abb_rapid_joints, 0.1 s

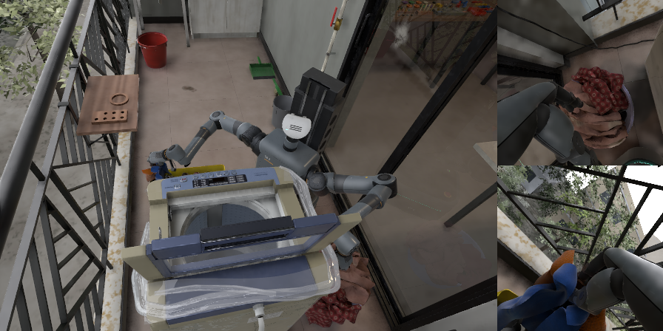R joints -19 74 7 113 21 -80 61, 447 -613 405, -14 -37 -92, 70 -69 17, 6, tips 25 40 123, 25 69 129, 6 57 120, -13 47 115. L joints 61 132 -54 125 119 -100 94, 325 450 574, -28 -51 -81, -2 -84 54, 90, tips 17 8 123, 28 -97 126, 6 -101 125, -17 -101 121. Torso joints 97. Base. Camera 999 416 1770, -52 -36 -77, -65 76 9
T_ROB_R: MoveAbsJ [-19.4,74.1,6.7,113.1,20.7,-79.6,61.4], vmax, fine, tool0;
T_ROB_R: g_MoveTo 6.4;
T_ROB_R: Set_thumb [25.3,40.2,123.1];
T_ROB_R: Set_index [25.4,69.4,128.6];
T_ROB_R: Set_middle [5.6,56.9,120.1];
T_ROB_R: Set_ring [-12.7,47.3,114.9];
T_ROB_L: MoveAbsJ [61.4,132.2,-53.9,125.4,119.1,-100.1,93.6], vmax, fine, tool0;
T_ROB_L: g_MoveTo 90.3;
T_ROB_L: Set_thumb [16.7,7.8,123.4];
T_ROB_L: Set_index [28.1,-96.8,126.3];
T_ROB_L: Set_middle [5.6,-101.2,124.8];
T_ROB_L: Set_ring [-17.4,-100.8,121.0];
Set_torso [97.5];
Set_base [0.0,0.0,0.0];

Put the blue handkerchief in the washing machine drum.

T_ROB_R: MoveAbsJ [-18.0,75.2,6.3,113.1,21.4,-81.3,60.9], vmax, fine, tool0;
T_ROB_R: g_MoveTo 0.0;
T_ROB_R: Set_thumb [25.1,49.2,120.2];
T_ROB_R: Set_index [25.4,64.4,127.6];
T_ROB_R: Set_middle [5.6,50.5,116.4];
T_ROB_R: Set_ring [-13.1,46.5,114.5];
T_ROB_L: MoveAbsJ [61.5,132.2,-53.8,125.3,119.2,-100.2,93.6], vmax, fine, tool0;
T_ROB_L: g_MoveTo 90.4;
T_ROB_L: Set_thumb [16.8,7.9,123.7];
T_ROB_L: Set_index [28.7,-100.9,124.5];
T_ROB_L: Set_middle [5.6,-100.8,125.0];
T_ROB_L: Set_ring [-17.6,-100.6,120.9];
